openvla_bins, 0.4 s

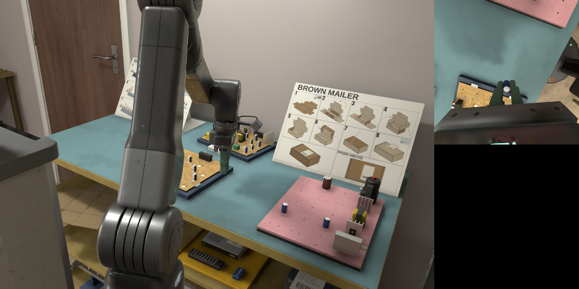R 21 67 1026, -3 92 40, -18 39 -90, 15. Base. Camera 568, 3 -91 -41

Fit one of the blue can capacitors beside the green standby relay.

61 131 130 126 180 151 21 128 128 128
